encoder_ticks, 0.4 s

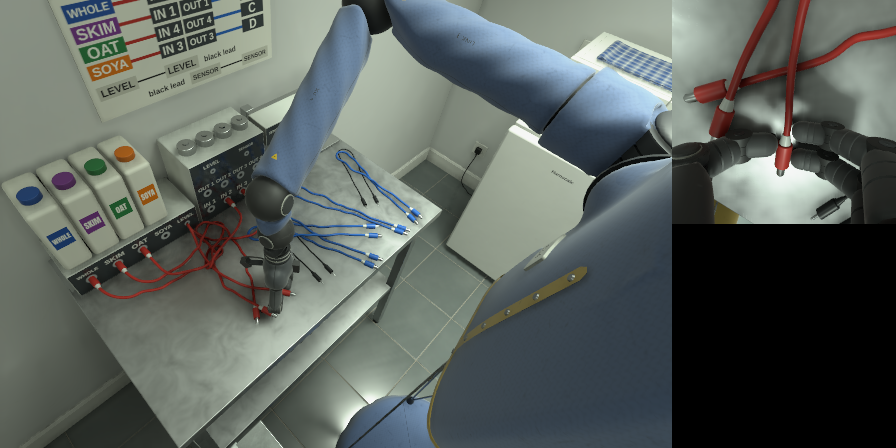R joints 96 11 -127 113 -55 -6 -114, 576 28 0, -2 -1 -100, 52 -85 0, 12, tips 0 -18 156, 15 17 157, -15 17 158. Torso joints 804. Base. Camera 244 391 898, 31 -55 -77, -80 -59 10
3144,2170,606,3329,1420,1981,751,12,0,-18,156,15,17,157,-15,17,158,804,0,0,2048

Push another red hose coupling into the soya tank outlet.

3143,2170,606,3328,1421,1982,751,0,0,-9,153,15,10,156,-15,9,155,804,0,0,2048
